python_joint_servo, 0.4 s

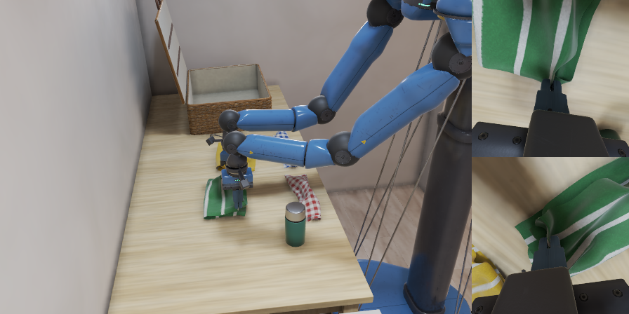R joints -6 27 71 3 -97 -146, 596 -152 57, 1 5 -100, 46 89 5, 3. L joints -24 34 58 -1 -92 -67, 594 -6 58, 2 0 -100, -100 0 -2, 3. Torso joints 716. Base. Camera 656 1140 926, -5 -85 -52, -99 9 -6
right.servo_j([-0.101, 0.467, 1.244, 0.050, -1.691, -2.556])
right.gripper.move(0.003)
left.servo_j([-0.412, 0.602, 1.020, -0.012, -1.603, -1.164])
left.gripper.move(0.003)
torso.move(0.716)
base.move(0.000, 0.000, 0.000)

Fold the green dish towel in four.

right.servo_j([-0.113, 0.471, 1.188, 0.008, -1.663, -2.657])
right.gripper.move(0.000)
left.servo_j([-0.412, 0.615, 0.945, 0.003, -1.566, -1.163])
left.gripper.move(0.006)
